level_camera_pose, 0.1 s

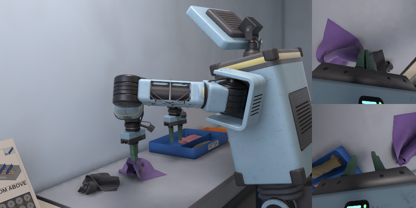R 80 407 1615, 0 100 0, -79 0 -62, 43. L -111 419 1370, 0 100 1, -58 0 -82, 2. Base. Camera 534, -1 14 99, 100 5 0
R520602654500600500421500438043 L472605592500600501442500418002 B500500500

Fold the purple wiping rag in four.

R517604645500600500421500439043 L471609590500600501439500421000
